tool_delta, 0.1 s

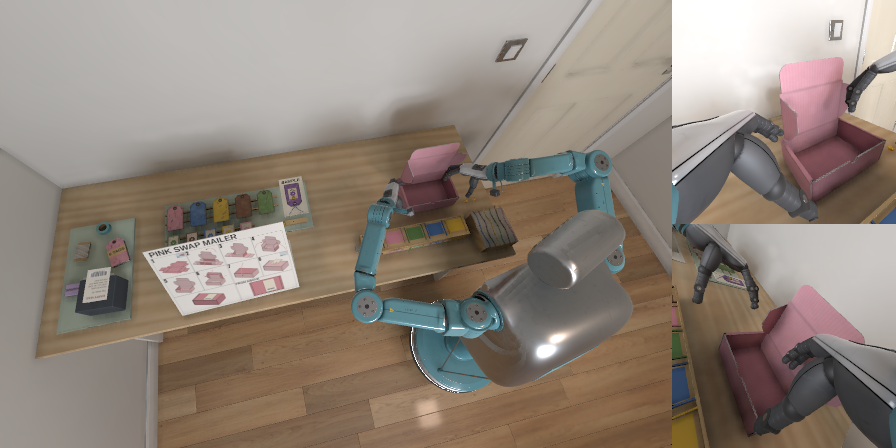R 479 993 611, -13 99 -6, -71 -5 71, 86, tips 15 -4 125, 21 97 125, 4 97 125. L 272 1011 565, 58 80 17, 11 13 -98, 96, tips 15 12 123, 21 -106 124, 4 -106 126. Base. Camera 1151, 2 91 41, 100 -2 0

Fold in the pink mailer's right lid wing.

R483491479493513511499t500500500i500500500m500500500 L509514516495491509500t500500500i500500500m500500500 B500500500
